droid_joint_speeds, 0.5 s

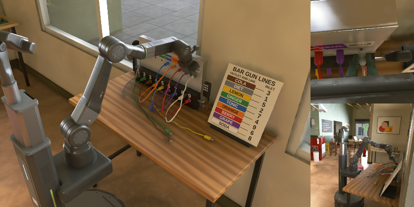R joints 10 40 53 6 57 -12, 749 -165 212, 51 0 -86, 0 -100 0, 16. Torso joints 334. Base. Camera -513 -1095 1061, 59 58 -56, 70 -72 0

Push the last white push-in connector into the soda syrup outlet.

[-0.01, 0.06, -0.11, -0.01, 0.04, 0.02, 1.00, 0.000, -0.001, 0.000, 0.000]
